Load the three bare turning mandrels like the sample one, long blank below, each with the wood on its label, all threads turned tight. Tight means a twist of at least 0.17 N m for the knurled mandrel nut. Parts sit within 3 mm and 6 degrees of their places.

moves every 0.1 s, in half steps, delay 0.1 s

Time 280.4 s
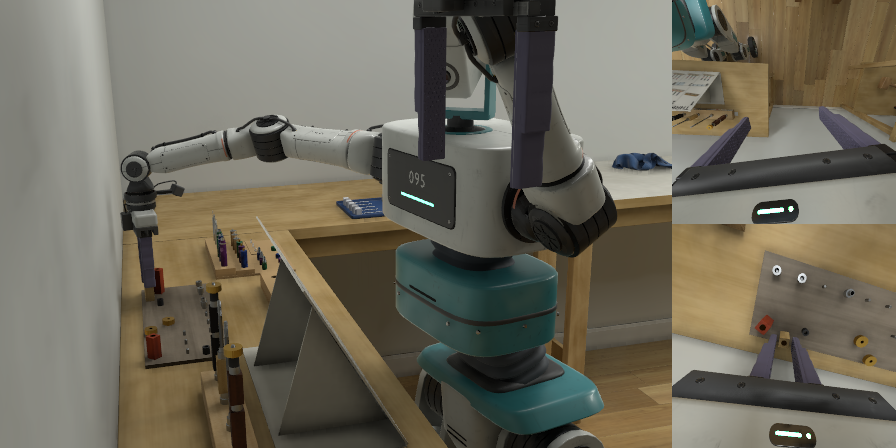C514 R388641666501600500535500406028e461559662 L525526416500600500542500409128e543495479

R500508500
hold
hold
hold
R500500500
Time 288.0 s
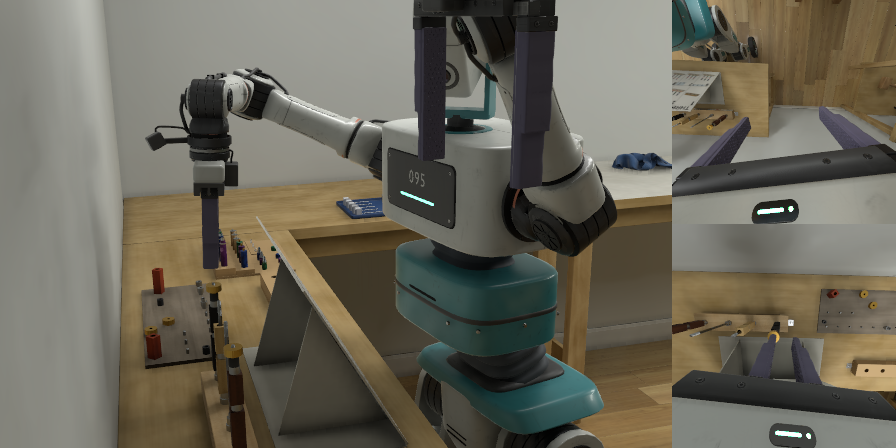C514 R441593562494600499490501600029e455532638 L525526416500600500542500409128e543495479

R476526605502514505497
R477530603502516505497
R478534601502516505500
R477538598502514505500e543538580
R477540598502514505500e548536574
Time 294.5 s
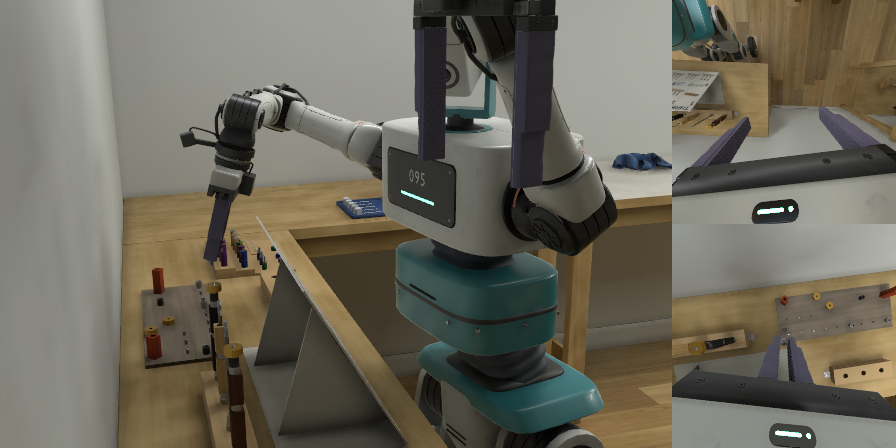C514 R438598585473596501501499600014e462537657 L525526416500600500542500409128e543495479

R526472399498486499500e468458412
R526480396498486499500e474464410
R526488396498486499500e478470406
R526496395497484501500e483478406
R528500395497484501500e488484404
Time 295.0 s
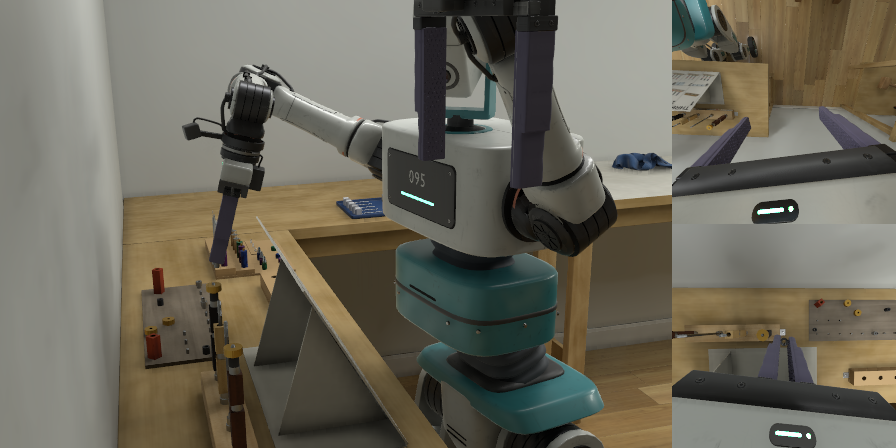C514 R445592557474596497488499599014e455528631 L525526416500600500542500409128e543495479

R526504399500486500500e492488404
R526506405500488500500e498494411
R519504427497490501500e501498436
R512502454497492501500e502500461
R504500479
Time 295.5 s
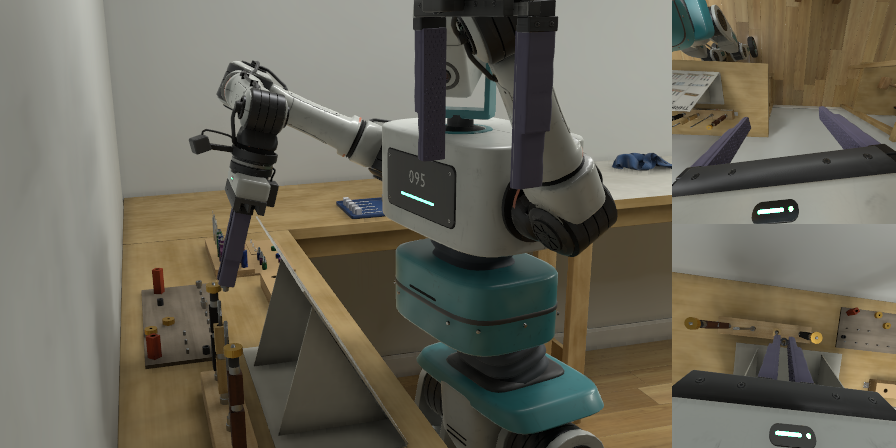C514 R452593533474596494476499597014e454526610 L525526415500600500542500409128e543495479

hold
R500500500
hold
hold
hold
R499500502
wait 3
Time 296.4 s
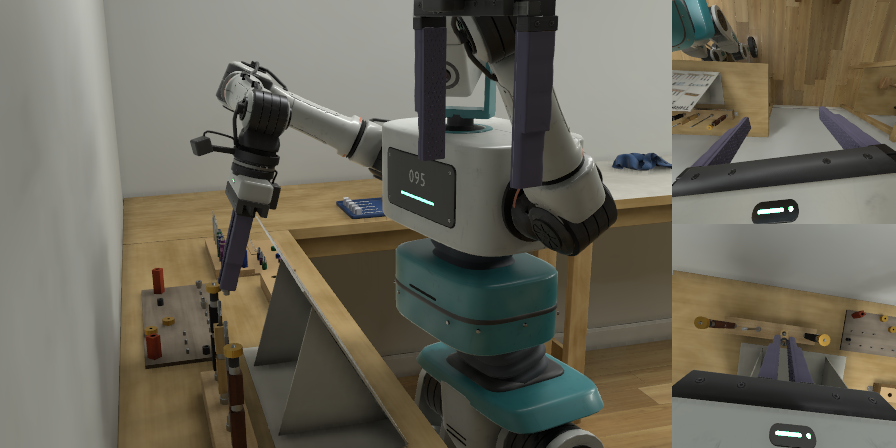C514 R452593531474596493475500597014e454526609 L525526416500600500542500409128e543495479

R487500498
R478502495
R482506495
R494508499
R500512500
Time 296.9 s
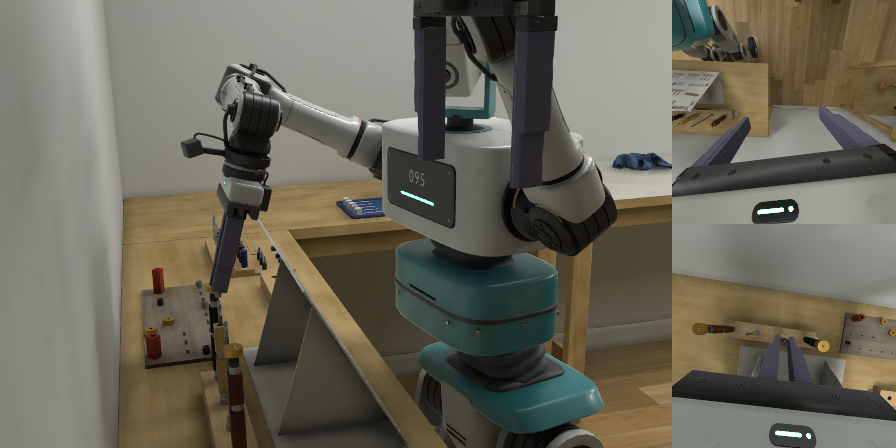C514 R449594531474596494475500597014e453527609 L525526416500600500542500409128e543495479

R500522500
R500550500
R500570500e489526495
R500554500e493518496
R500528500
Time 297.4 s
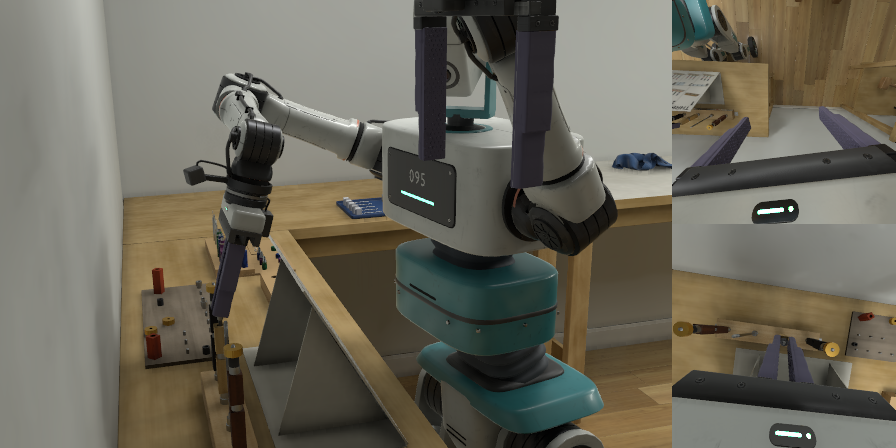C514 R449606531474596494475500597014e451532608 L525526416500600500542500409128e543495479

R500508500
hold
hold
R500500500500500500511
hold
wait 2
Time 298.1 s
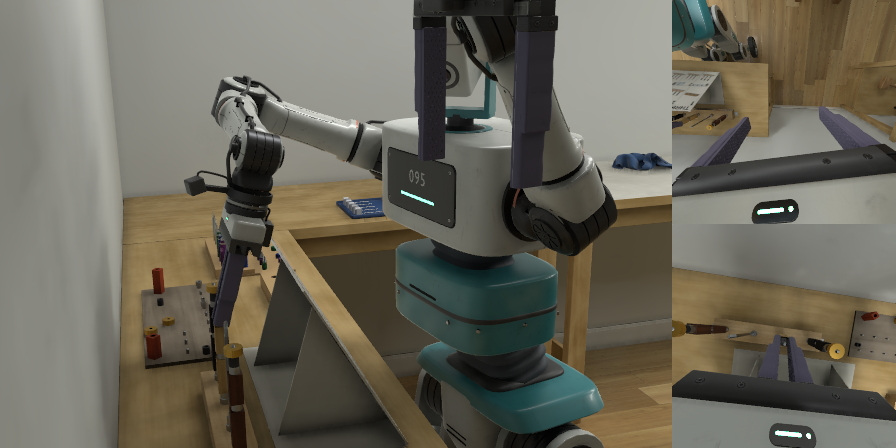C514 R449607531474596493475500597025e451533608 L525526416500600500542500409128e543495479

R500496500
R500482500
R497464501
R495436506500502500500
R493420519500504500500
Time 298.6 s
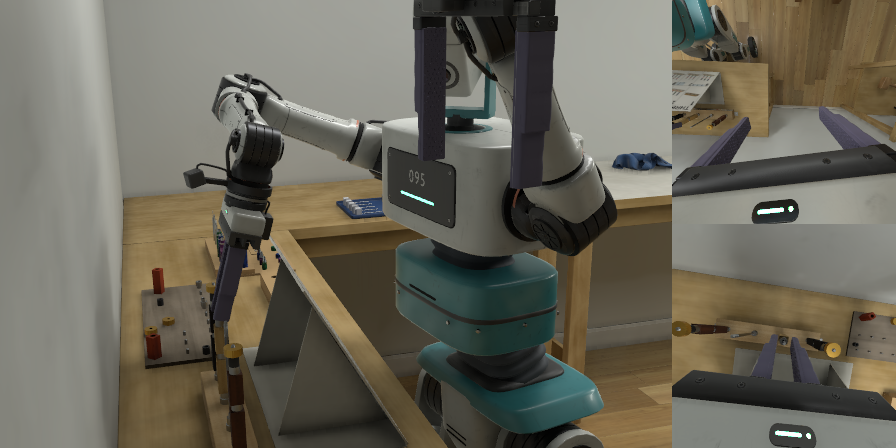C514 R449602531474596494476500597025e452530609 L525526416500600500542500409128e543495479

R479440550500508500500e510476552
R465474583500512500500e504492581
R458498600500514500500e502508593
R457508602500514500500e505518592
R458514600503516499500e509524589
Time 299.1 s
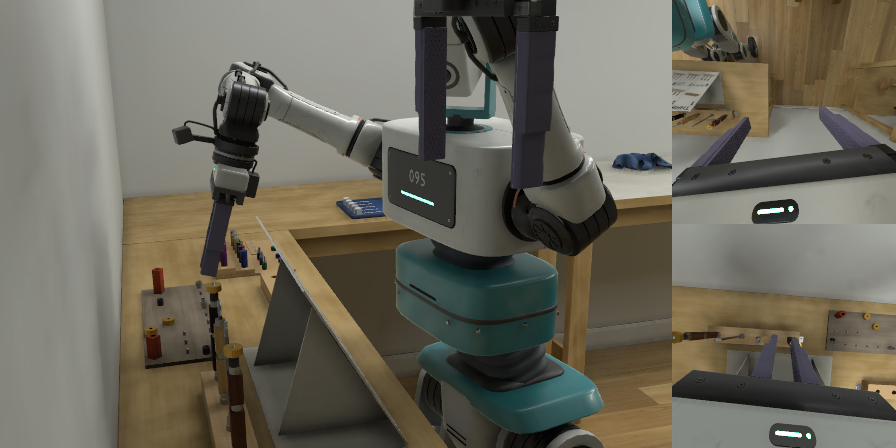C514 R441592550473596495485501599025e454529630 L525526416500600500542500409128e543495479

R459518598503516499500e513526585
R459522598500516500500e518530583
R459528598500516500500e522536581
R461534595502514501500e525538575
R462540593502514501500e528538568
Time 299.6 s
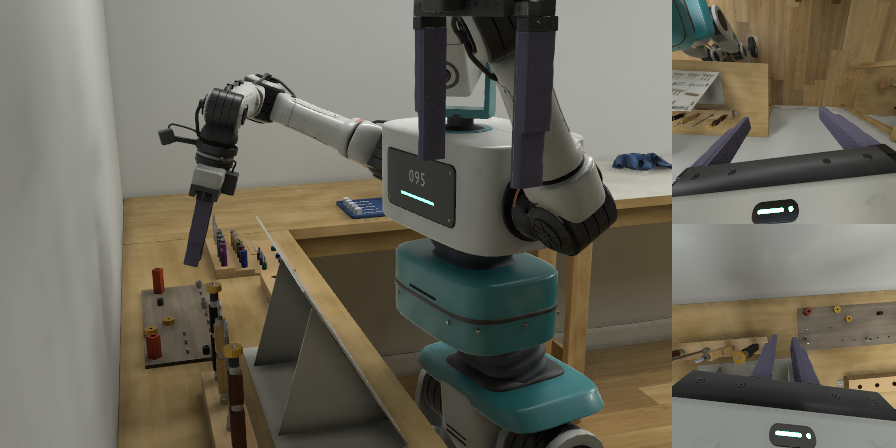C514 R430598577473596499500501600025e459538653 L525526416500600500542500409128e543495479

R460542592502516501500
R460544592500516500500
R462546593500514500500
R463544591502514501500
R461544590502516501500
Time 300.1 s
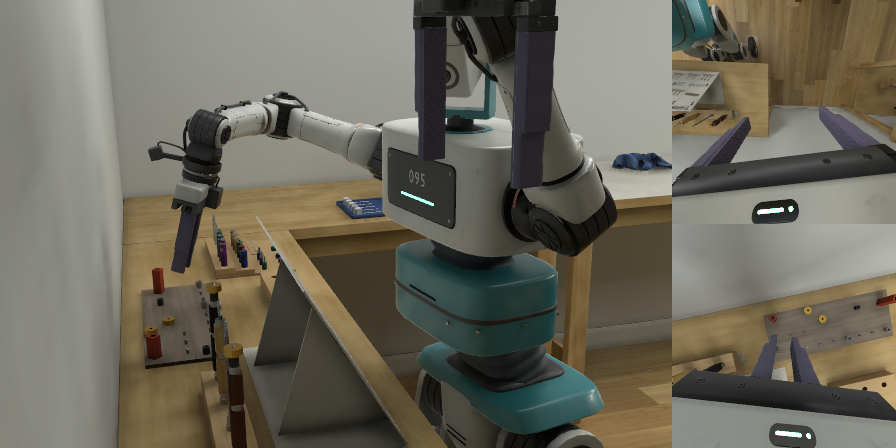C514 R419610602473596503513501599025e469550670 L525526416500600500542500409128e543495479

R461544590502516501500
R462544593500516500500
R462542593500516500500
R460542592502514501500
R461544590502514501500
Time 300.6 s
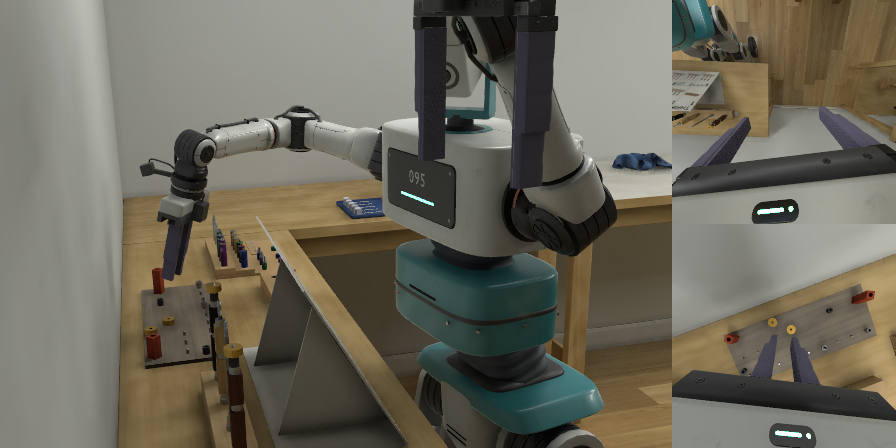C514 R409622627475596507528500596025e478557678 L525526416500600500542500409128e543495479

R463544591500516500500
R461544590500516500500
R462544588502514501500
R467544579501512503500
R477540554501508503500
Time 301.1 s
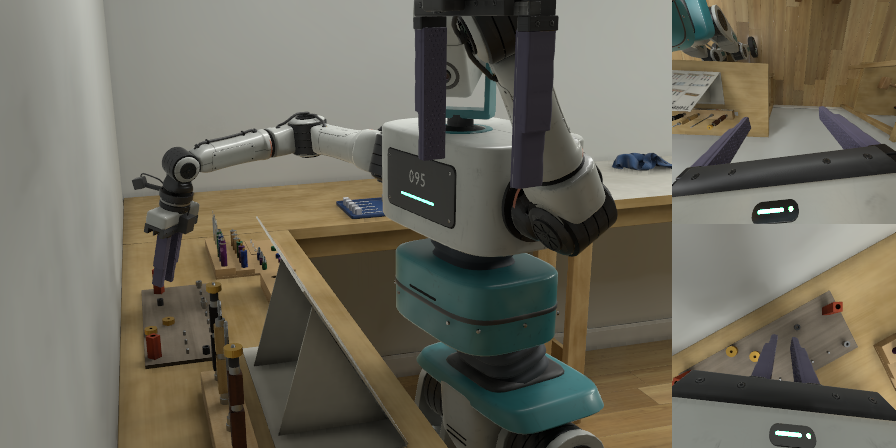C514 R398634652476597511541500591025e480560680 L525526416500600500542500409128e543495479

R489534526e495498497
R495520506e495496497
R500506500500502500500e498498499
R501500498e500500500
Re500500500
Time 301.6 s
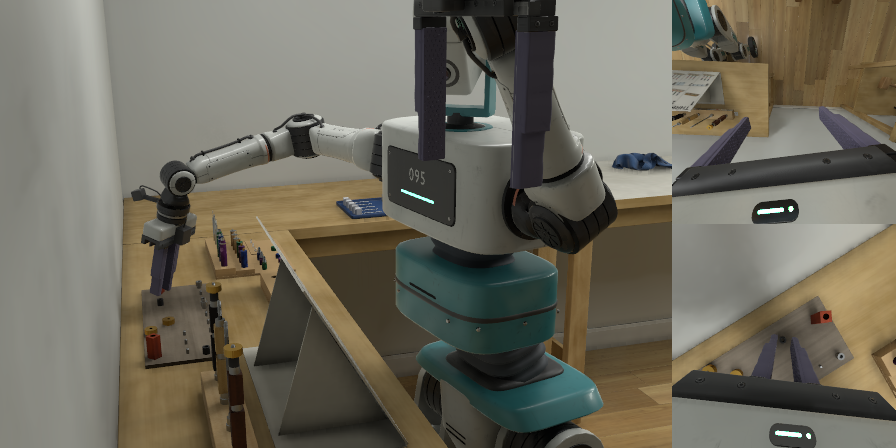C514 R396640658476596512544500590025e479559679 L525526416500600500542500409128e542494480

hold
hold
R498512499
R496526500
R497532501
R500528500
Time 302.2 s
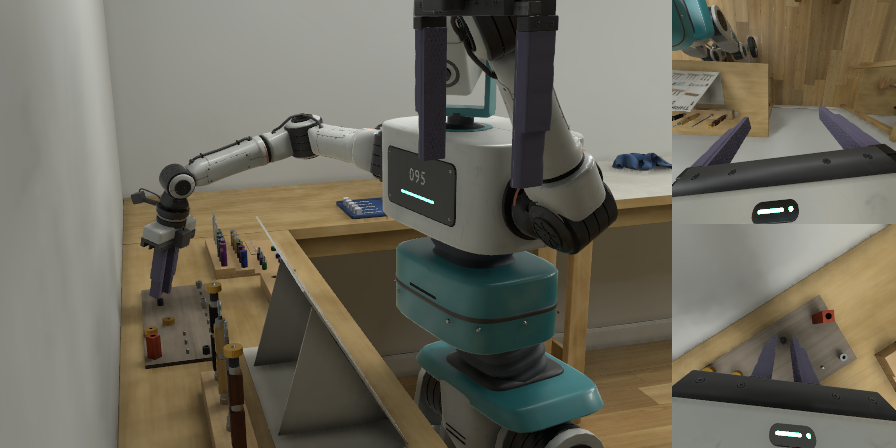C514 R396644657476596512544500590025e478560678 L525526416500600500542500409128e542494480

R500516500
R500506500
hold
R500500500500500500475
hold
hold
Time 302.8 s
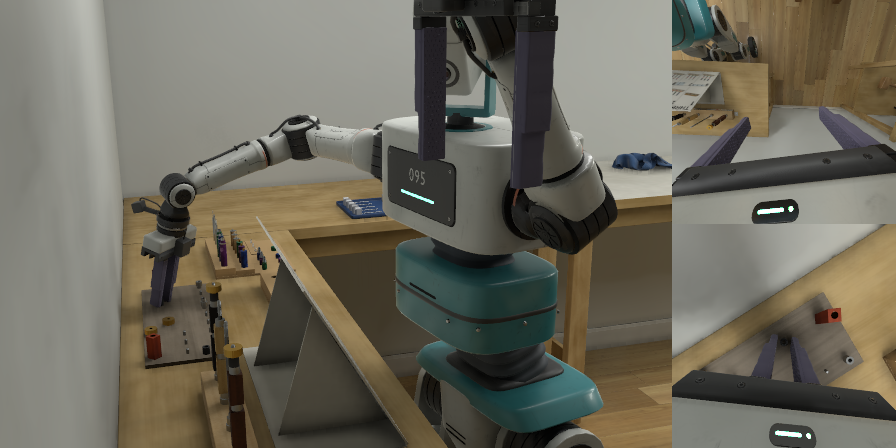C514 R396647657476596512544500590025e478560678 L525526416500600500542500409128e542494480

hold
hold
hold
R500498500
R500484500
R502468496500498500500
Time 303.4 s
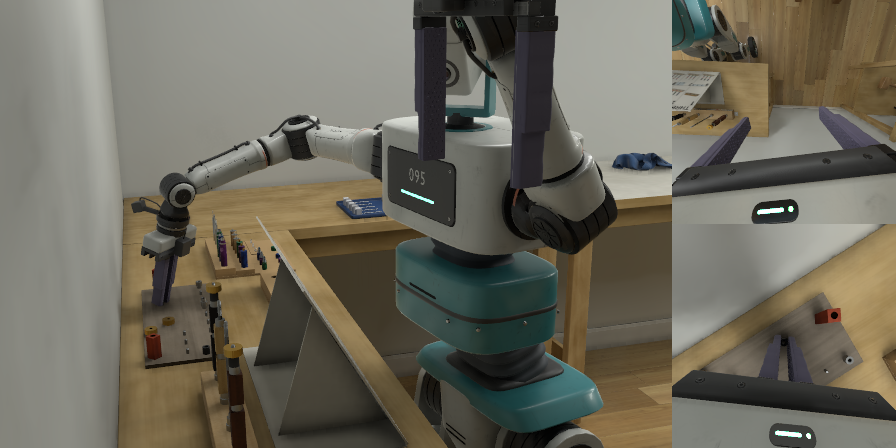C514 R396645657476596512544500590013e478560678 L525526416500600500542500409128e542494480

R509450478500496500500
R520438456500492500500
R529442434500490500500
R536452420500488500500
R539456414501486498500
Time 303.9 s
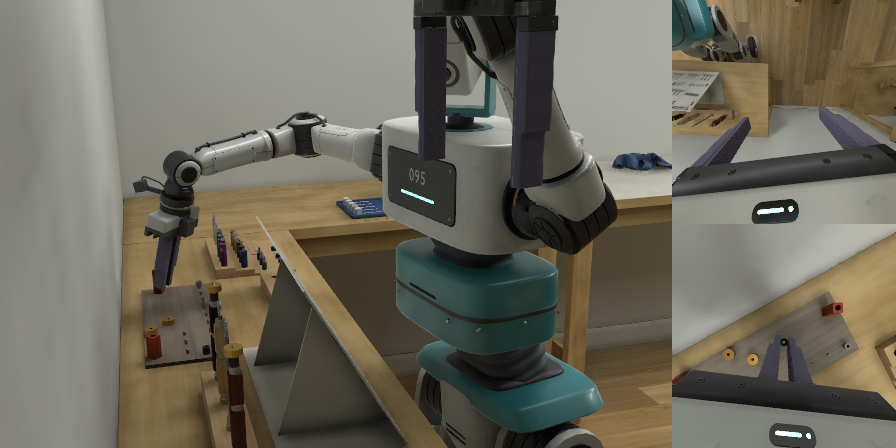C514 R402631644474596510537500593013e480559680 L525526416500600500542500409128e542494480

R539456414499486497500
R540458413498486499500
R539458414500486500500
R539458414501486498500e473478478
R539458414499486497500
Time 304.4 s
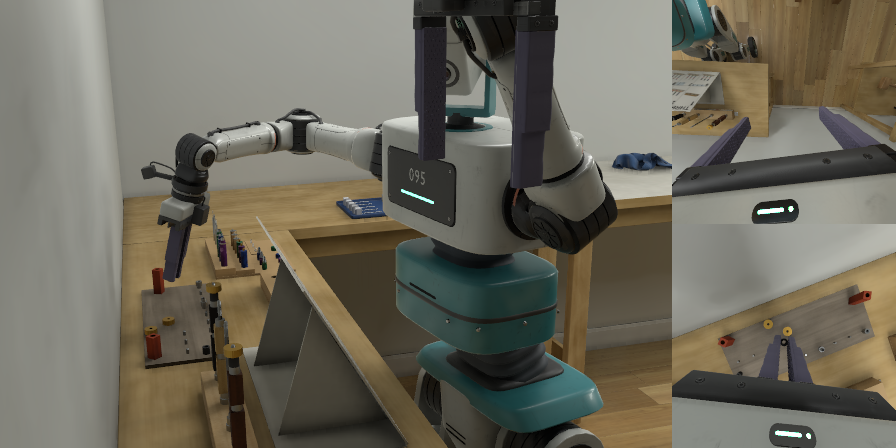C514 R412619620474596507524500597013e475556676 L525526416500600500542500409128e542494480

R539456414498486499500
R540458413498486499500
R539456414500486500500
R539456414500486500500e464462452
R539456414499486497500e464462448
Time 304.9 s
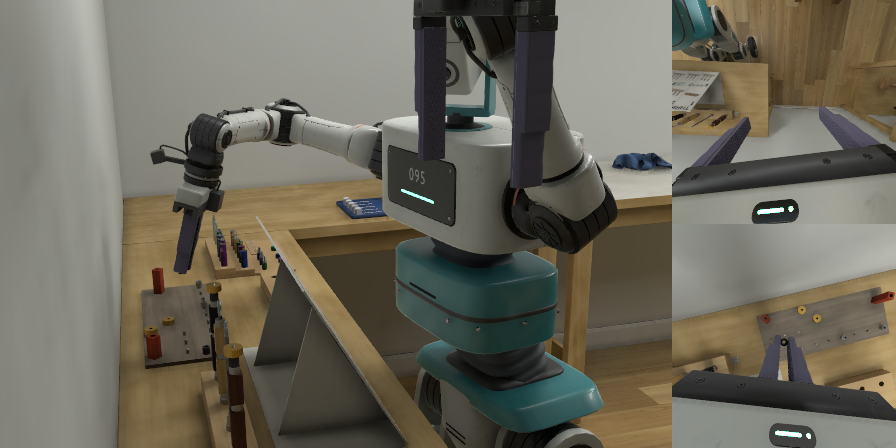C514 R423607596473596503511500599013e465548665 L525526416500600500542500409128e542494480

R539456414499486497500e465464442
R538460412500484500500
R538462412500484500500
R541468411498486499500
R542474409498486499500
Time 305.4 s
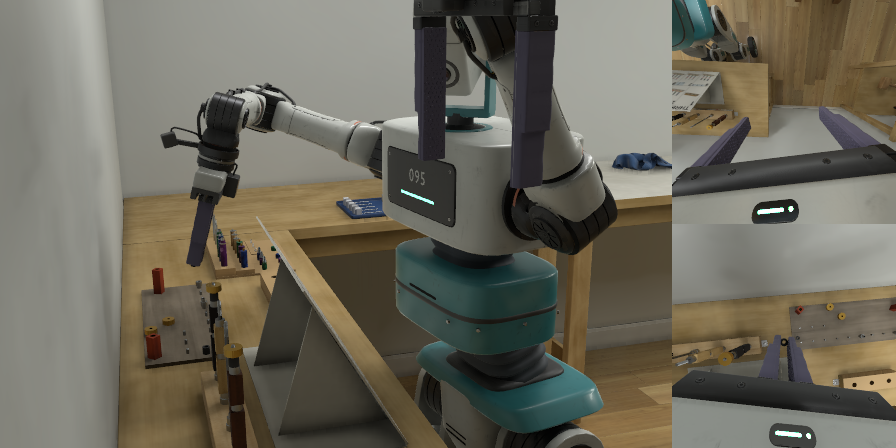C514 R434596572473596500497499600013e456539647 L525526416500600500542500409128e542494480

R542482407500486500500e478468419
R542490404500486500500e483470415
R542496404498484499500e487478415
R543502405498484499500e491486415
R542506409497486501500e496490415
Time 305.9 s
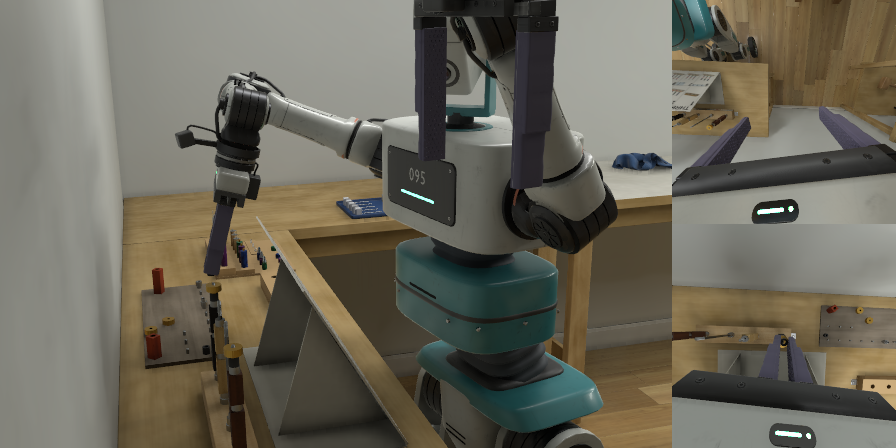C514 R445594547474596496483499599013e451532623 L525526416500600500542500409128e542494480

R539506414497488501500e500494420
R528504436498490499500e502496438
R518502460
R509502482
R503502495500498500500
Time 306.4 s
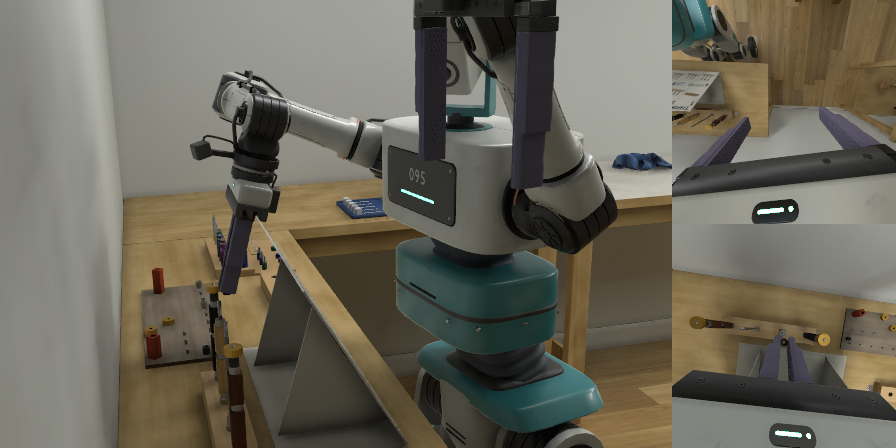C514 R452595532474596494476500597013e452531609 L525526416500600500542500409128e542494480

R500500500500498500500
hold
R497500501
R487502498
R479506496
R482512495
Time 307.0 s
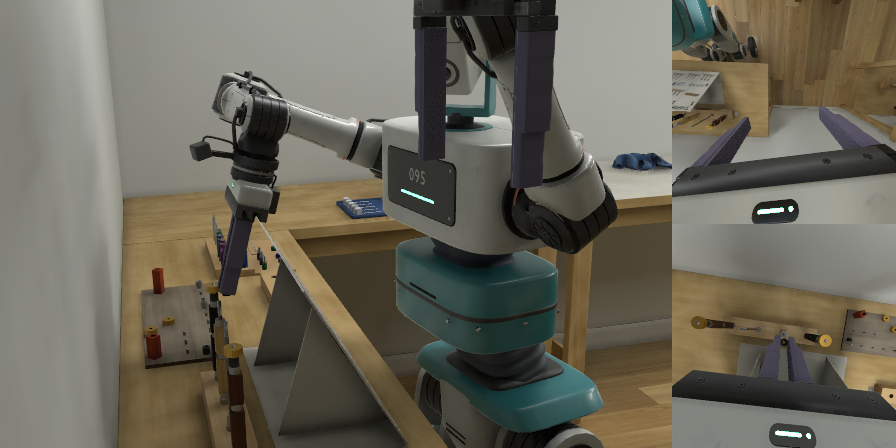C514 R451595531474596494475500597013e451532609 L525526416500600500542500409128e542494480

R490518497
R496528498
R500536500
R500534500
R500524500
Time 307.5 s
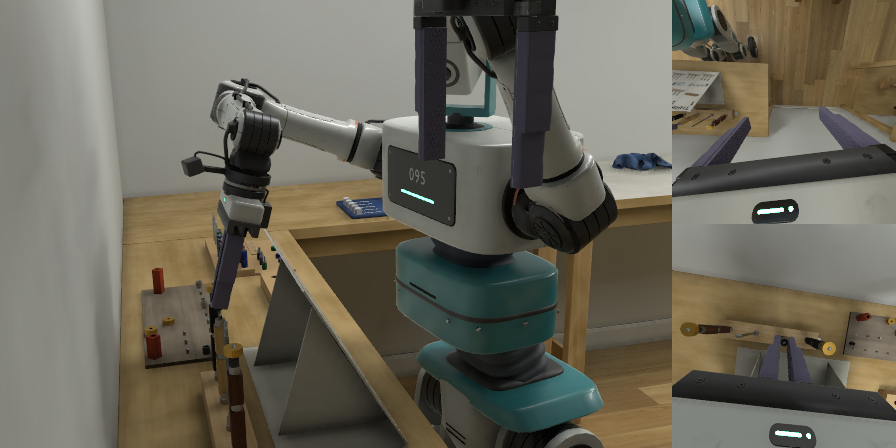C514 R449602531474596494475500597013e450535608 L525526416500600500542500409128e542494480

R499512502
hold
R500500500
hold
R500500500500500500511
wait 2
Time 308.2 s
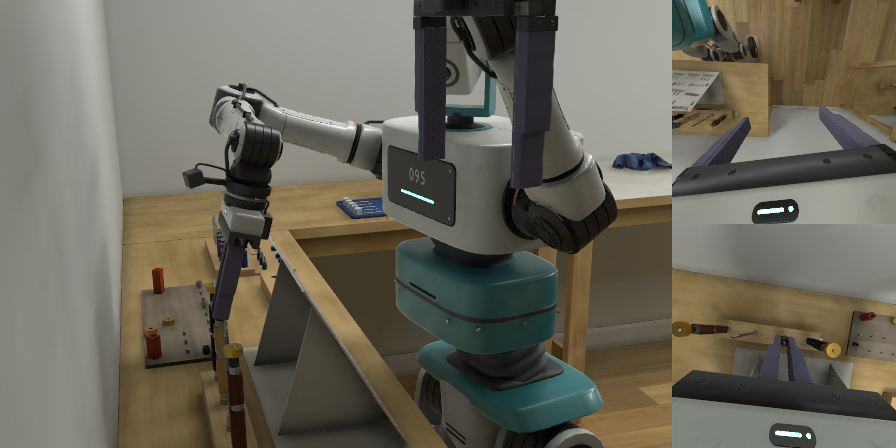C514 R449604531474596494475500597013e450536608 L525526416500600500542500409128e542494480

hold
R500498500
R500484500
R499466502
R493442514500504500500e510470516
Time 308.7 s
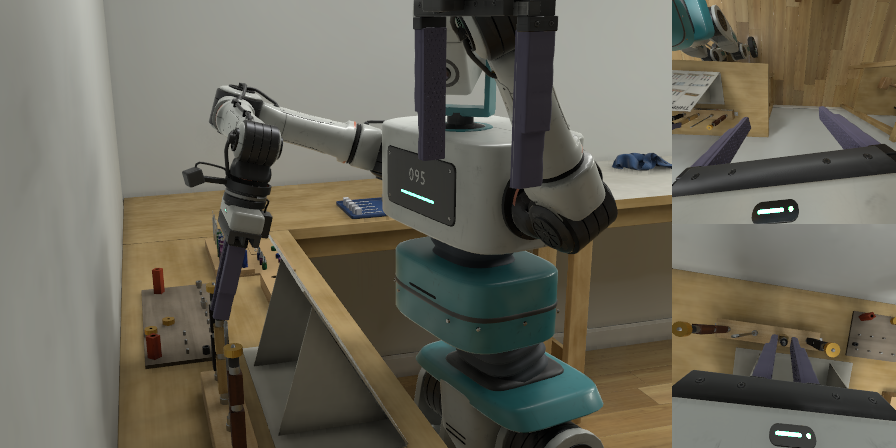C514 R449602531474596493475500597024e450535609 L525526416500600500542500409128e542494480

R486430531501508498500e511466530
R475452559500516496500e505482552
R465486583501524494503
R458504596501526494500
R457510597502526492500
